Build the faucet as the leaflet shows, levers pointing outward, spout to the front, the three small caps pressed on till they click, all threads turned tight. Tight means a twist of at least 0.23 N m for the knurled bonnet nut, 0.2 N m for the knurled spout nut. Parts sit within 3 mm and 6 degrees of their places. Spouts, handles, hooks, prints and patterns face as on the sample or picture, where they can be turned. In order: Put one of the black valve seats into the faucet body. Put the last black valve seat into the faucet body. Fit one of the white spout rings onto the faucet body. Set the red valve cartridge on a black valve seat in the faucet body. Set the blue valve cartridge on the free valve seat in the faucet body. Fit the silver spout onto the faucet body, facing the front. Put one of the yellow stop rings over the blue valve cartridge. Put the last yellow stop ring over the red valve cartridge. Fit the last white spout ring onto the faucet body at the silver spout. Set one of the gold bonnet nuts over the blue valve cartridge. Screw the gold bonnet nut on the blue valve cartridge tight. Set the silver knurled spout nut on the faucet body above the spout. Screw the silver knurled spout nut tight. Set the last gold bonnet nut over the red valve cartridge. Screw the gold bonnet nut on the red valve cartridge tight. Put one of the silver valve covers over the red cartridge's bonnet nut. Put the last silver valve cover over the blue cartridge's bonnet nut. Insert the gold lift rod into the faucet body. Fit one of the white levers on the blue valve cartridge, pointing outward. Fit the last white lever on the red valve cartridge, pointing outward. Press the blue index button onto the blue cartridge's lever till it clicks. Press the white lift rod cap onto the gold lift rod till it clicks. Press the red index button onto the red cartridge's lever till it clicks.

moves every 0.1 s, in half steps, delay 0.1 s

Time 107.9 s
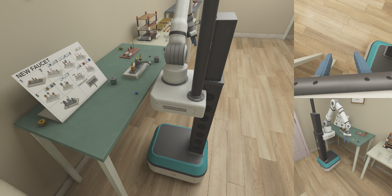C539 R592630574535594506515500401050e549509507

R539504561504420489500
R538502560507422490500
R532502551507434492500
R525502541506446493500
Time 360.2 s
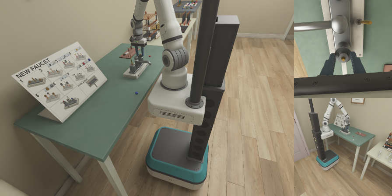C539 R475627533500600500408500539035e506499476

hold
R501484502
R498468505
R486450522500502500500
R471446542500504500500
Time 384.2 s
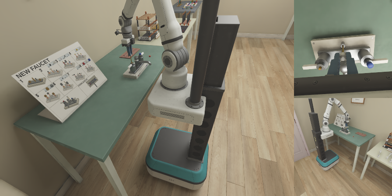C539 R457618521500600500540500592014e503497467

hold
hold
hold
R502484499
R503466503
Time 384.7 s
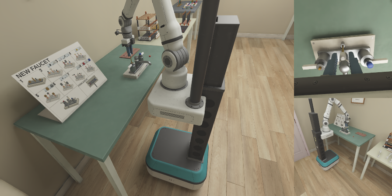C539 R457618521500600500540500592026e503497468

R513446518
R526442539500500500503
R541452562
R552472580500500500505
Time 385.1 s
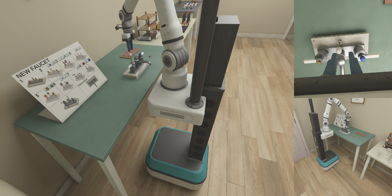C539 R459611523500600500540500592026e507495465

R557494588
R558512590502500499504
R557524588
R557534586502500499504
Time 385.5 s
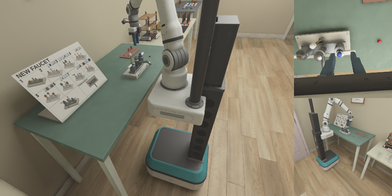C539 R469606539499600499540501592035e509497472

R553542584
R552550580
R550558576
R546566572
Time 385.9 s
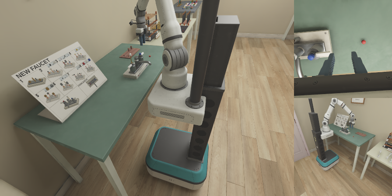C539 R481613557499600500540500592039e509503486

R540576563
R535584554
R527584540
R517578528
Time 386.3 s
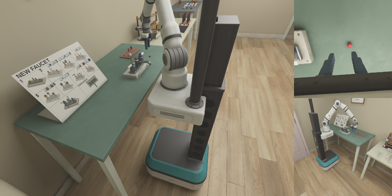C539 R491630572500600500540500592039e510513501

R508560512
R502542505
R501520502500500500500
hold
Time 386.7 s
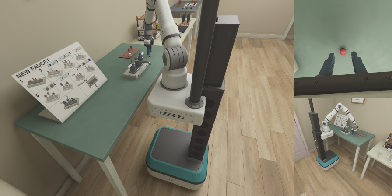C539 R493643576500600500540500592039e509520509

hold
hold
R499512498500500500491
R501524497
R501528497
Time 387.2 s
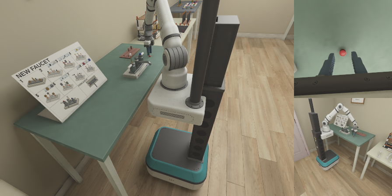C539 R493645576500600500540500592036e509521510

R500522500500500500478
R500514500
hold
R500504500
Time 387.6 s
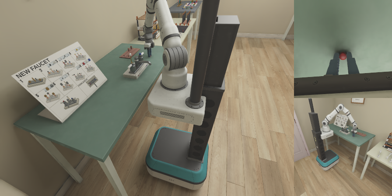C539 R493649575500600500540500592017e509523512

hold
hold
R499488498
R498470496
R493444484
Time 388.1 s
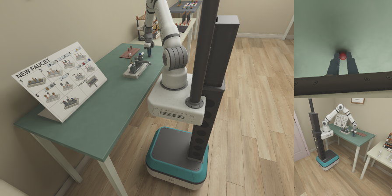C539 R493649575500600500540500592016e509523512

R488426468
R480420450
R473424435
R468432424
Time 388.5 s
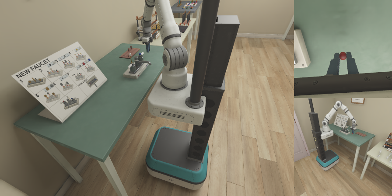C539 R490634568500600500540500592016e509514502

R465438417
R463446414
R461452410
R461458408
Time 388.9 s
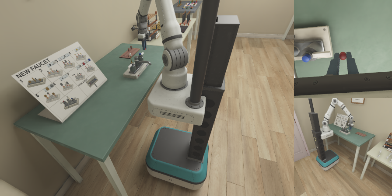C539 R484622553500600500540500592016e509503486

R460462406
R460468406
R459472404
R460478402
